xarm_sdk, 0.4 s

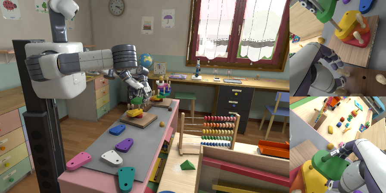R 440 69 961, 2 -3 -100, 98 -18 2, 53, tips 15 13 124, 24 79 125, 6 82 125, -10 43 56, -22 42 51. L 465 236 887, 0 0 -100, -25 97 0, 21, tips 15 -28 124, 24 -65 126, 6 -65 125, -10 -40 66, -21 -39 59. Base. Camera 513 -939 1322, -3 95 -32, 100 3 1
right.set_servo_cartesian([439.9, 69.4, 961.1, 178.8, 1.7, 79.3])
right.set_gripper_position(466)
right.move_thumb(14.8, 12.9, 124.3)
right.move_index(23.8, 79.2, 125.4)
right.move_middle(5.6, 81.9, 125.4)
right.move_ring(-10.3, 43.1, 56.0)
right.move_little(-22.3, 42.1, 51.0)
left.set_servo_cartesian([465.0, 235.6, 886.8, -180.0, -0.1, -165.5])
left.set_gripper_position(190)
left.move_thumb(15.0, -28.3, 124.3)
left.move_index(23.7, -64.6, 125.5)
left.move_middle(6.0, -64.9, 125.1)
left.move_ring(-9.8, -40.2, 66.0)
left.move_little(-21.0, -38.6, 59.4)
base.move(0.0, 0.0, 0.0)

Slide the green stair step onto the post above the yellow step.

right.set_servo_cartesian([439.7, 69.1, 909.8, 178.7, 1.6, 79.3])
right.set_gripper_position(334)
right.move_thumb(16.0, 34.1, 120.9)
right.move_index(22.9, 68.9, 124.2)
right.move_middle(6.0, 70.4, 123.3)
right.move_ring(-10.5, 43.4, 55.9)
right.move_little(-21.9, 42.2, 51.0)
left.set_servo_cartesian([465.1, 235.8, 886.0, -180.0, 0.0, -165.5])
left.set_gripper_position(193)
left.move_thumb(14.8, -27.7, 124.8)
left.move_index(23.7, -64.5, 125.5)
left.move_middle(6.0, -64.8, 124.7)
left.move_ring(-9.9, -40.2, 65.8)
left.move_little(-20.6, -38.7, 59.4)
base.move(0.1, 0.0, 0.0)
